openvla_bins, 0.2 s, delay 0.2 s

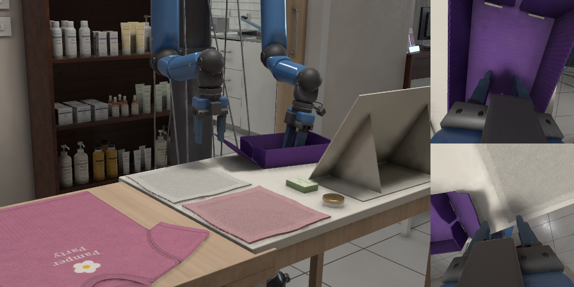R -16 -16 1613, -2 97 26, -91 9 -40, 60. L 245 16 1744, -21 96 17, -41 -25 88, 50. Base. Camera 1272, 2 -97 -26

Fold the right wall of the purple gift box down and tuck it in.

129 128 128 128 128 128 164 129 133 130 128 128 127 135 128 128 128
